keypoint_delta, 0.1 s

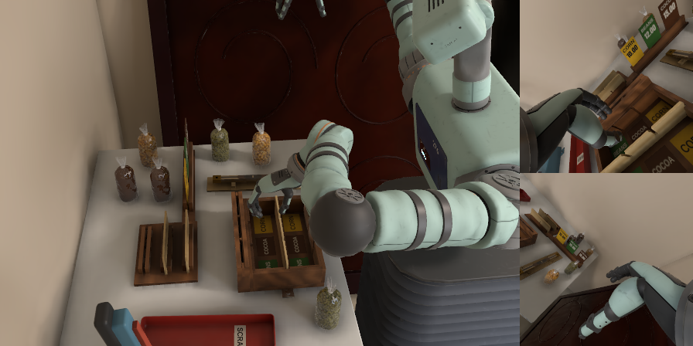R 99 575 1248, 0 100 0, -100 0 -9, 81, tips 13 -10 103, 18 89 104, 3 90 105. L 22 800 820, -5 100 0, 99 5 9, 33, tips 13 -17 104, 18 -63 106, 4 -62 105. Base. Camera 923, 0 65 76, 100 0 0

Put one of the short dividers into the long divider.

R499500500500500499500501499 L452497492503500500494499499t500501500i500500500m500500500 B500500500
